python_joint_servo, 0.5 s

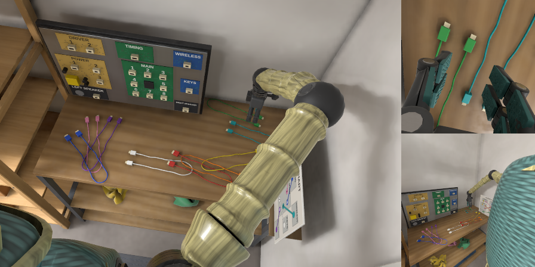R joints 110 52 19 71 -54 -49 115, 736 -701 848, -5 -4 -100, -88 47 3, 55. Torso joints 761. Camera 33 -214 1954, 49 -17 -85, -21 -98 8
arm.servo_j([1.925, 0.915, 0.324, 1.243, -0.947, -0.856, 2.007])
arm.gripper.move(0.055)
torso.move(0.761)

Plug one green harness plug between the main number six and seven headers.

arm.servo_j([1.919, 0.929, 0.342, 1.236, -0.983, -0.848, 2.053])
